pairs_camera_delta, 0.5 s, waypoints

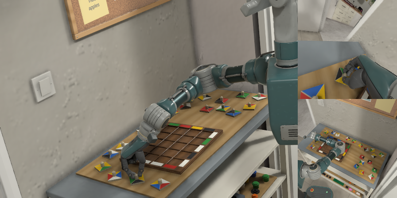R -45 259 1609, 16 92 37, -99 15 7, 7, tips 15 35 125, 24 58 126, 7 55 126, -10 41 66, -21 39 59. Base. Camera 1691, -16 -92 -37

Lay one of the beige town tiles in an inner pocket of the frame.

position x=+19 y=-66 z=+27 rotation rx=+1.0 ry=+6.3 rz=+2.6 grip=-7 thumb thumb_x=+1 thumb_y=+9 thumb_z=-2 index index_x=-1 index_y=-4 index_z=-1 middle middle_x=-1 middle_y=-4 middle_z=-1 ring ring_x=+0 ring_y=+0 ring_z=-5 little little_x=+1 little_y=+1 little_z=-4 | base forward=+0 left=+0 turn_left=+0.0
